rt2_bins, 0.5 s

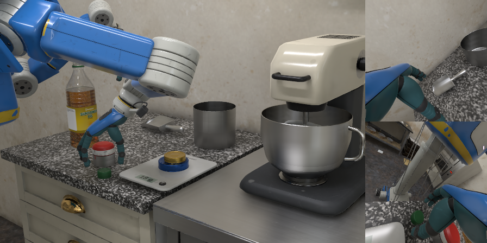R 312 -187 47, -1 0 -100, -71 70 1, 71, tips 15 4 125, 21 90 126, 4 89 125. L 615 3 207, 0 0 -100, -100 0 0, 96, tips 15 12 123, 21 -106 124, 4 -106 125. Camera -417 -1071 466, 74 62 -27, 64 -77 -2

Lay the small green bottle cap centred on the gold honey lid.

0 128 129 121 128 127 128 102 128 137 128 128 119 128 128 119 128 128 128 128 128 128 128 0 128 128 128 128 128 128 128 128 128
